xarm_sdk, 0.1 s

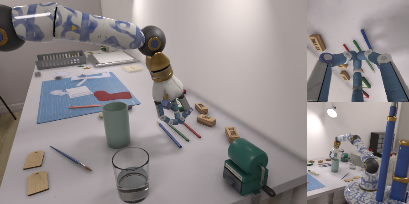R 615 -429 78, 27 -12 -95, -8 99 -15, 0, tips 0 -11 143, 7 2 142, -6 2 142. Camera 99 -801 406, 68 62 -39, 66 -75 -4
arm.set_servo_cartesian([614.9, -429.5, 78.1, -171.0, 14.9, -173.1])
arm.set_gripper_position(2)
arm.move_thumb(0.0, -10.7, 142.8)
arm.move_index(6.6, 2.4, 142.3)
arm.move_middle(-6.3, 2.5, 142.4)

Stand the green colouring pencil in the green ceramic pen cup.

arm.set_servo_cartesian([635.7, -429.8, 55.9, -169.9, 16.7, -172.3])
arm.set_gripper_position(103)
arm.move_thumb(0.0, -16.9, 146.8)
arm.move_index(14.4, 8.5, 146.5)
arm.move_middle(-14.1, 8.7, 146.6)
